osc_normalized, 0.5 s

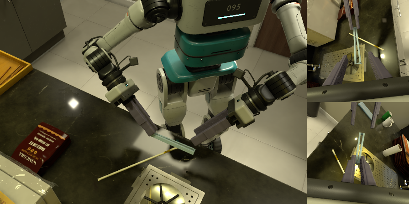R 413 -352 137, 70 43 -57, 71 -46 53, 13. L 481 -231 154, -3 -77 -64, -71 47 -53, 60. Camera 893 -484 839, -63 18 -76, 27 96 1

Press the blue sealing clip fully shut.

[0.000, 0.000, 0.000, 0.000, 0.000, 0.000, 0.84, -0.004, -0.183, -0.152, 0.000, 0.000, 0.000, 0.22]
